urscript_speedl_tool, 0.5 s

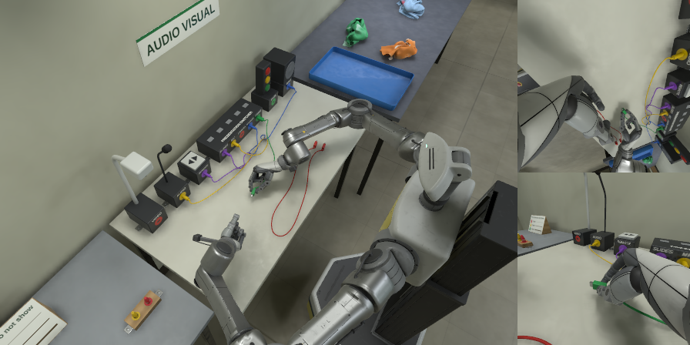R -9 1161 800, -32 80 -51, -94 -18 30, 0, tips 19 49 132, 16 71 136, 7 48 68, -11 46 60. L -75 1049 596, 29 8 95, 2 -100 8, 11, tips 17 -31 122, 18 -71 123, 7 -47 80, -11 -44 71. Base. Camera 1206, 0 79 61, 100 0 0

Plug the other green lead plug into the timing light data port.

speedl(in_tool([0.004, 0.014, -0.047, 0.00, 0.00, 0.00]), a=5) # right
rq_move(255) # right
set_thumb([0.003, 0.001, -0.002]) # right
set_index([0.000, 0.000, 0.002]) # right
set_middle([0.000, 0.000, 0.000]) # right
set_ring([0.000, 0.000, 0.000]) # right
speedl(in_tool([0.000, 0.000, 0.000, 0.00, 0.00, 0.00]), a=5) # left
rq_move(226) # left
set_thumb([0.000, 0.000, 0.000]) # left
set_index([0.000, 0.000, 0.000]) # left
set_middle([0.000, 0.000, 0.000]) # left
set_ring([0.000, 0.000, 0.000]) # left
set_base([0.000, 0.000, 0.000])
